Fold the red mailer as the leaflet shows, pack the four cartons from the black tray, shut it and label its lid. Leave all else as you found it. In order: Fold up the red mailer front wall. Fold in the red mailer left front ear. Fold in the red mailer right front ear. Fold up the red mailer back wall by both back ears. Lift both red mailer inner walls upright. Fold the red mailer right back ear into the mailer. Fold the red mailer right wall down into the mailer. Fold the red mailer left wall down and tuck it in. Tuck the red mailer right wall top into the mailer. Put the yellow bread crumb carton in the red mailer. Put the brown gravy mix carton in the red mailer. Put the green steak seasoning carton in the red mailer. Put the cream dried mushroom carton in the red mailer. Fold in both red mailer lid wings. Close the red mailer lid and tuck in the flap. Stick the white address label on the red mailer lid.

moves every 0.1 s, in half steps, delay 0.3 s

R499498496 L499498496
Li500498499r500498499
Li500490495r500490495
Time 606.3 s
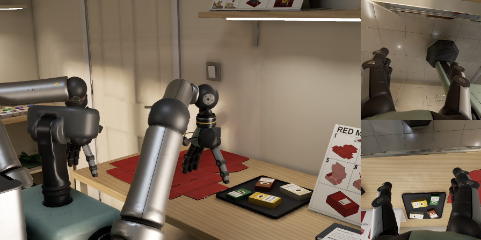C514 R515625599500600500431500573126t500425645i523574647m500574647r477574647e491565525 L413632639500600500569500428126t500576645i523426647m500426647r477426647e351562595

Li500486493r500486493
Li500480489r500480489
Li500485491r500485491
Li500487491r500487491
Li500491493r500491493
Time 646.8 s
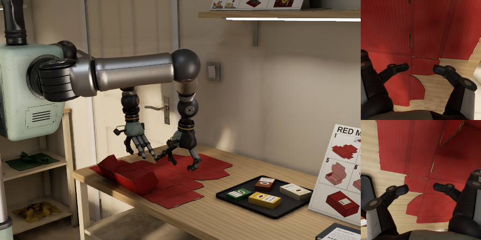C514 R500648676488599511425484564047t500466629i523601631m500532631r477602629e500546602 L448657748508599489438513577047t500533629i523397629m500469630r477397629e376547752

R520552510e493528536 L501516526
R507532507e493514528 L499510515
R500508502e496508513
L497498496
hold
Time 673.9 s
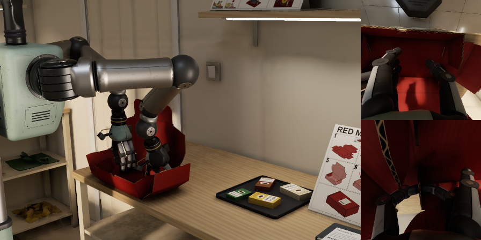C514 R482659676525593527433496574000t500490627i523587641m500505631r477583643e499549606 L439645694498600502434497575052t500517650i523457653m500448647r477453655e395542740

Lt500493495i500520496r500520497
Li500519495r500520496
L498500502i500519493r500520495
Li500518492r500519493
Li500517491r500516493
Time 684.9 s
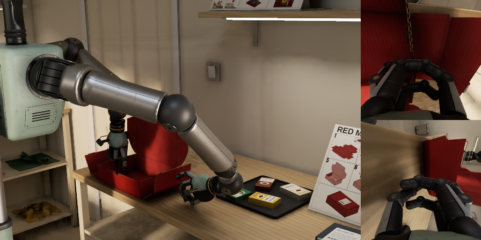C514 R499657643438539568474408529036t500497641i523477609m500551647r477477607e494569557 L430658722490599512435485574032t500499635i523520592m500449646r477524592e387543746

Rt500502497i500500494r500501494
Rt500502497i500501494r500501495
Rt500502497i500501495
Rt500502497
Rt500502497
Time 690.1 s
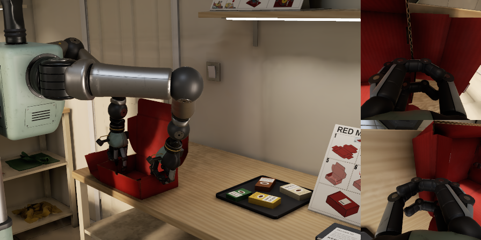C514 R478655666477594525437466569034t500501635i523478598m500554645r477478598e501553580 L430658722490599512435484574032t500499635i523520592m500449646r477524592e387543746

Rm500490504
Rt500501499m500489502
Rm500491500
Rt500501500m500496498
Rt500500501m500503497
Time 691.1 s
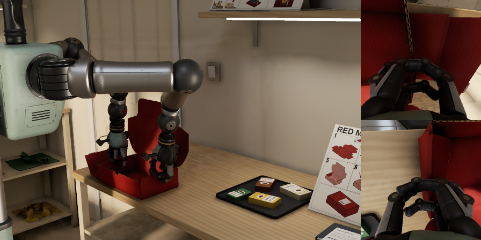C514 R479655666486598516434479572035t500502634i523478597m500555644r477478597e501550590 L430658722490599512435485574032t500499635i523520592m500449646r477524592e387543746

Rt500500502i500500501
Rt500501500
Rt500502496m500490500r500501502
Rt500500497
hold
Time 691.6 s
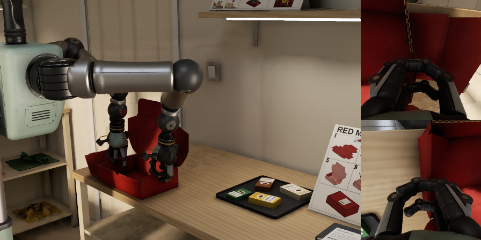C514 R478655666486598516434479572026t500502634i523478597m500546646r477478597e501550590 L430658722490599512435485574032t500499635i523520592m500449646r477524592e387543746

Rt500500501r500500499
hold
Rt500500502
Rr500500501
Rt500501499i500501500
Rt500502496r500500502
R496502501490500492500
R494502503480500483500e494482573
R493506503475500478500t500499503i500500501r500501500
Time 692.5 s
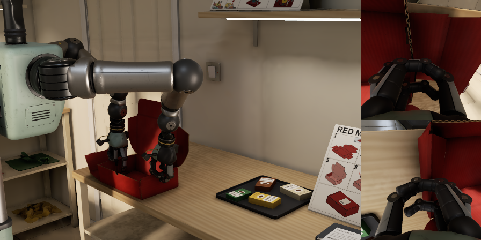C514 R478655666486598516434479572025t500502633i523478597m500545646r477478597e501550590 L430658722490599512435485574032t500499635i523520592m500449646r477524592e387543746

R493512505475500478500t500499503i500500502
R493514505473500479500i500501504r500503502
R493516505473500477500i500502507r500504506
R493516505473500477500t500501497i500505511r500506510
R493518505473500477500i500506513r500506513e457498604
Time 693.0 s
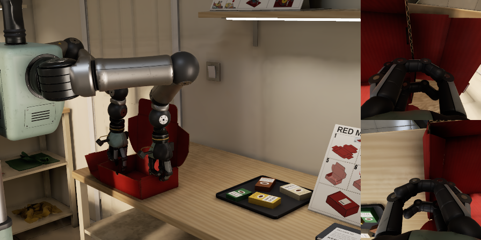C514 R478655666505600495433507574022t500502634i523476594m500542645r477477593e498546609 L429658722490599512435484574032t500499635i523520592m500449646r477524592e388543745

R493518505480500483500e464500578
Rt500500502i500504502m500495500r500502504e478506543
R494506503t500501500i500505501m500493499r500502503
R494496503498500500500t500503499i500506501m500490499r500503503e494490511
R496494501503500506500t500504497i500506503m500490499r500503505e503486493
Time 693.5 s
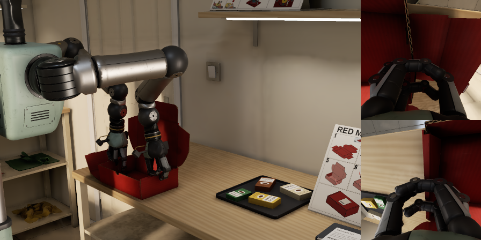C514 R478655666518597481435526571019t500502632i523476597m500538646r477477597e491544626 L429658722490599512435485574032t500499635i523520592m500449646r477524592e387544745

R496496499510500510500t500506494i500504504m500491499
R496498499510500508500i500500504r500501502
hold
Rt500499503i500493497r500497495
R496498501t500499503i500493497r500498496
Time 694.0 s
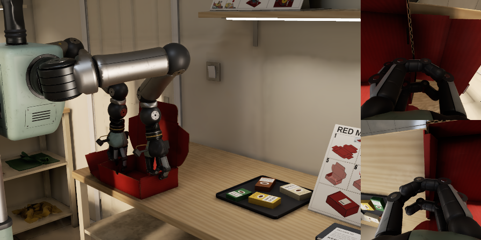C514 R478654667513598486434518572012t500503632i523482599m500533645r477480600e494541622 L430658722490599512435485574032t500499635i523520592m500449646r477524592e387543746

Ri500493496r500499498
R498498498t500501499i500499498
R499500496t500503496i500502500
R499500494t500503495i500503501
R499500494
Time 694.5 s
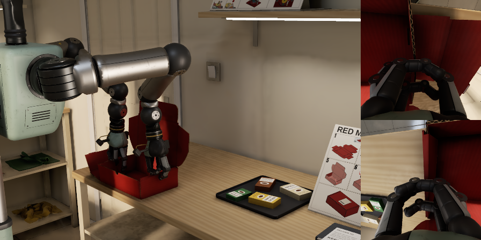C514 R478654667512598487434518572014t500500634i523475597m500532645r477478597e494541622 L430658722490599512435485574032t500499635i523520592m500449646r477524592e387543746

hold
hold
R500504498
R500508498
R498510498t500500504i500501500
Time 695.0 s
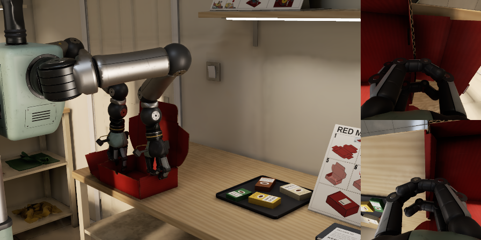C514 R478654666512598487434518572012t500502631i523478598m500532645r477478597e494541621 L430658722490599512435485574032t500499635i523520592m500449646r477524592e387543746

R500514498r500500501
R500516498495500497500t500502504i500502501r500500502
R499518496490502492500t500504501i500503503r500501504
R499520496488502492500t500505497i500504505r500501506
R499524496488500492500t500504495i500505509r500502508
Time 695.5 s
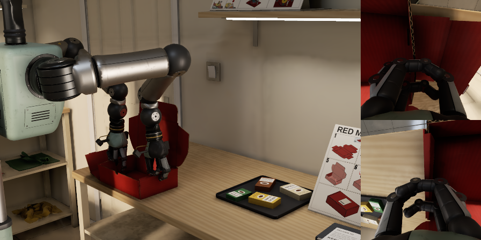C514 R478655666513598486434519572011t500501635i523477595m500530645r477478595e493542622 L429658722490599512435484574032t500499635i523520592m500449646r477524592e387543745

R499528496488500490500
R499530496488502492500
R499532494491502494500t500500497i500502507r500504503
Ri500503510r500506504
Rt500499497i500505512r500507506
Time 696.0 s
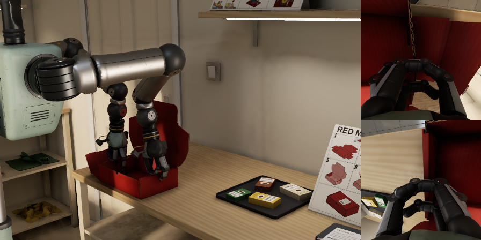C514 R478655667521596479436529571011t500502634i523477593m500531645r477476595e490543629 L429658722490599512435485574032t500499635i523520592m500449646r477524593e388543745

Rt500501496
Rt500503495i500506513r500506512 L502494500
R500528492t500506494i500506513r500506513 L502468500
R500526492 L502438498
R500524492t500502504i500504505r500502506 L503420493
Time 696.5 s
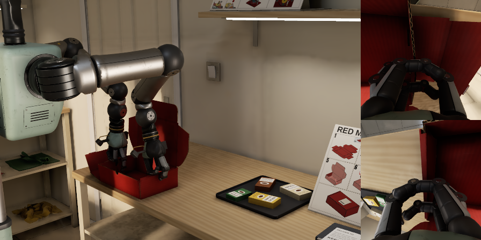C514 R478655667521595478436530571013t500500632i523475593m500531645r477477592e489543630 L429658722490599512435485574032t500499635i523520592m500449646r477524593e387543745

Rt500504504i500507506r500503508 L501416494497500496500e476444505
R498522492t500506504i500507507r500503510 L494428499486498489500
R498518492t500507501r500505512 L485446505473498479500
R499516494494500499500t500507497i500506511r500507513 L475466517466498472500
R497516494t500504495i500506513 L466480527464498470500
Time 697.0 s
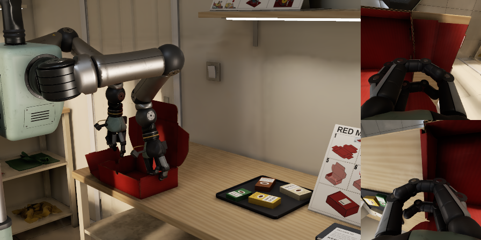C514 R478654667521595479436530571012t500502635i523477593m500532645r477477595e489543630 L429639721494600507434491574032t500499635i523520592m500449646r477524593e379531749

R497516494 L453492542468498474500
R497514494 L444498556478500480500
R499514494498500500500t500497499i500500498r500500497 L436504567483500487500e375522506
R499514494500500502500t500493500i500499495r500500494 L431508574486500490500e385518498
R499514494503500504500t500489501i500498494r500499492 L433512576488500488500e402526488
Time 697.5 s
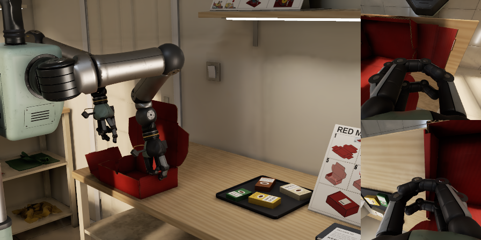C514 R478654667521595478436531570012t500504634i523479600m500535646r477479600e489542630 L419633731519596480435527571032t500499635i523520592m500449646r477524593e338537761

R500510492503500504500t500489500r500500495 L436522569485500487500e414528486
R500508492505500505500t500499499i500500501r500500501 L447542553478500482500
R500508492507500507500t500505500i500502506r500501507 L464562537470500473500
R502508491507500507500 L480578522466500470500
R502508491507500507500t500505501 L492584510468498470500
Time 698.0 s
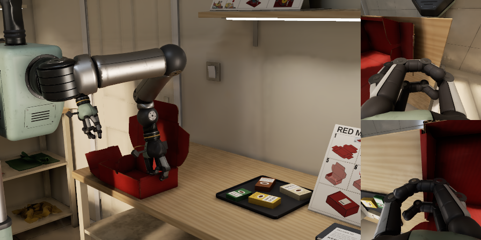C514 R478655667517597482435525572018t500494634i523477592m500530645r477478591e491543626 L401639750531588465440547565032t500499635i523520592m500449646r477524593e312544758

R500510492505500507500t500503501i500503507r500503507 L505582493475498476500
R500510492505500507500t500504499i500504508r500503508 L513570483482500483500
Rt500506495i500505508r500504508 L513538485492500491500
L504512491
Rt500503495i500503504r500502504
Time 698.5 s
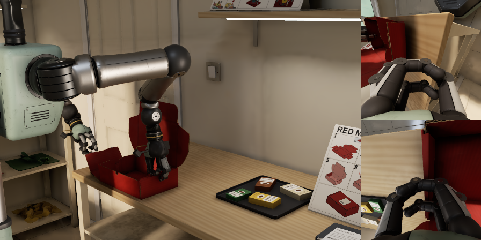C514 R478655666510599489433515573011t500501635i523478599m500530645r477478599e495543619 L400662751550566444455575549032t500499635i523520592m500449646r477524593e314558758

L500498498500500500500
hold
hold
hold
hold
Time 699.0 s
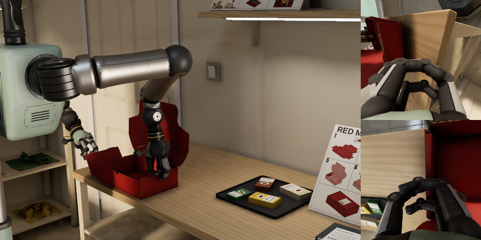C514 R478654666510599489433515573011t500502632i523480600m500531645r477479600e495543618 L400662751551566445455575549032t500499635i523520592m500449646r477524593e315559758

L503498495
hold
L504498497
L502498498
hold
hold
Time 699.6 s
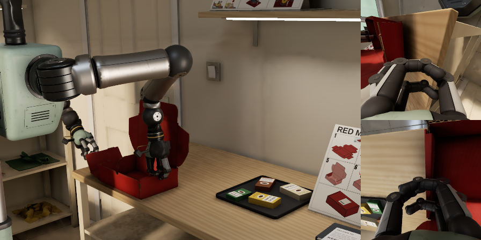C514 R478654666510599490433514573011t500502631i523480600m500531645r477480600e495543618 L400662751550566445455575549032t500499635i523520592m500449646r477524593e315559759

L522498475502500502500
L543496451505500503500
L552494443500500500500
L549492446493500493500
L543488449483500485500m500499501
L543484451475500478500
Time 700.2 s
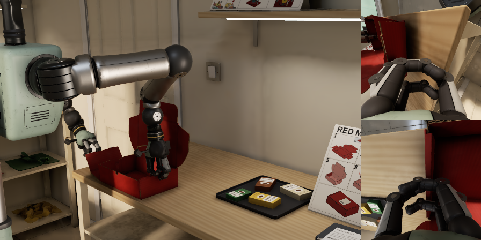C514 R478654666510599490433514573011t500502631i523480600m500531645r477480600e495543618 L407661744550568446455574550032t500499635i523520592m500449646r477524593e318560759

L541484451473500475500m500497501
L543484451473500477500m500498500
L543484451480500481500
L540488454488500490500m500499499
L530492464505500503500m500501499
